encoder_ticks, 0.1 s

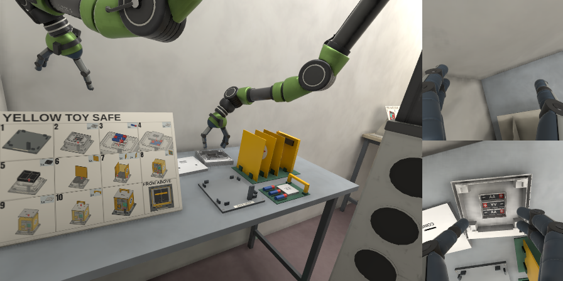R joints -11 17 58 41 -61 102, 562 -58 72, 0 0 -100, -29 -96 0, 73, tips 0 -46 146, 12 44 147, -12 44 147. L joints 31 39 64 34 -110 21, 704 481 337, 59 -2 -81, -50 -80 -35, 126, tips 0 75 145, 12 -74 147, -12 -74 147. Torso joints 830. Base. Camera -138 570 410, 72 -62 -32, -62 -78 11
1918,2239,2713,2511,1359,3209,73,0,-46,146,12,44,147,-12,44,147,2405,2497,2775,2430,795,2281,126,0,75,145,12,-74,147,-12,-74,147,830,0,0,2048

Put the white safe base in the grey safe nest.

1918,2240,2710,2511,1360,3208,74,0,-45,145,12,45,147,-12,46,147,2405,2498,2771,2429,796,2280,126,0,75,145,12,-74,147,-12,-74,147,830,0,0,2048
